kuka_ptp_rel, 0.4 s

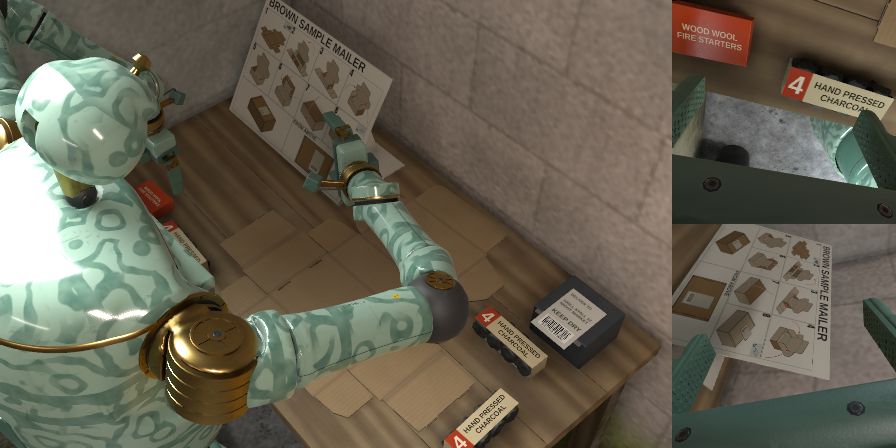R joints 79 19 -98 84 -2 1 -11, 543 121 271, 34 91 -24, 11 22 97, 110. L joints -36 113 5 124 99 -57 61, 324 396 160, 0 0 -100, 0 -100 0, 110. Torso joints 387. Base. Camera -156 -729 1283, 42 52 -74, 75 -66 -4

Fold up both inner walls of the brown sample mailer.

R: PTP_REL {A1 -3.02, A2 8.09, A3 3.95, A4 6.09, A5 31.21, A6 -27.33, A7 33.59}
L: PTP_REL {A1 0.05, A2 -0.03, A3 -0.01, A4 0.03, A5 0.00, A6 -0.06, A7 0.03}
